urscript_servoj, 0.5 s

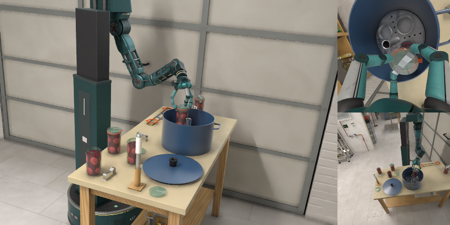R joints 74 23 104 -38 -76 -147, 119 -518 214, -17 -33 -93, 41 83 -37, 56, tips 0 -11 143, 42 24 152, -43 25 152. Torso joints 699. Base. Camera -1260 -1636 793, 70 63 -33, 68 -73 7
servoj([1.2973, 0.4024, 1.8128, -0.6556, -1.3296, -2.5605])
rq_move(158)
set_thumb([0.000, -0.011, 0.143])
set_index([0.042, 0.024, 0.152])
set_middle([-0.043, 0.025, 0.152])
set_torso([0.699])
set_base([0.000, 0.000, 0.0000])

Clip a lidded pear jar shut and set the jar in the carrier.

servoj([1.2943, 0.3528, 1.7496, -0.6707, -1.2307, -2.4892])
rq_move(184)
set_index([0.001, 0.000, 0.134])
set_middle([-0.001, 0.001, 0.134])
set_base([0.000, 0.000, 0.0002])
